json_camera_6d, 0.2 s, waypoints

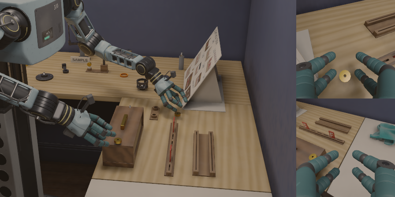R -126 112 1323, 75 43 50, 33 42 -85, 23, tips 19 -20 131, 19 20 131, -19 20 132, -19 -19 131. L 135 25 1850, 66 75 -6, -50 38 -78, 35, tips 18 26 131, 19 -26 131, -19 -25 131, -19 25 132. Base. Camera 895, 1 -90 -44
{"right": {"position": [-0.126, 0.112, 1.323], "rotation": [0.569, -0.803, -0.176, 0.326, 0.417, -0.849], "gripper": 0.023, "thumb": [0.019, -0.020, 0.131], "index": [0.019, 0.020, 0.131], "middle": [-0.019, 0.020, 0.132], "ring": [-0.019, -0.019, 0.131]}, "left": {"position": [0.135, 0.025, 1.850], "rotation": [0.560, -0.542, -0.626, -0.502, 0.378, -0.778], "gripper": 0.035, "thumb": [0.018, 0.026, 0.131], "index": [0.019, -0.026, 0.131], "middle": [-0.019, -0.025, 0.131], "ring": [-0.019, 0.025, 0.132]}, "base": [0.000, 0.000, 0.000]}

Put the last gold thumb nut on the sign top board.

{"right": {"position": [-0.126, 0.115, 1.322], "rotation": [0.553, -0.810, -0.194, 0.324, 0.424, -0.846], "gripper": 0.023, "thumb": [0.019, -0.019, 0.130], "index": [0.019, 0.020, 0.131], "middle": [-0.019, 0.021, 0.132], "ring": [-0.019, -0.020, 0.131]}, "left": {"position": [0.135, 0.030, 1.852], "rotation": [0.562, -0.541, -0.626, -0.502, 0.379, -0.778], "gripper": 0.035, "thumb": [0.018, 0.025, 0.131], "index": [0.019, -0.026, 0.131], "middle": [-0.019, -0.025, 0.131], "ring": [-0.019, 0.025, 0.131]}, "base": [0.000, 0.000, 0.000]}
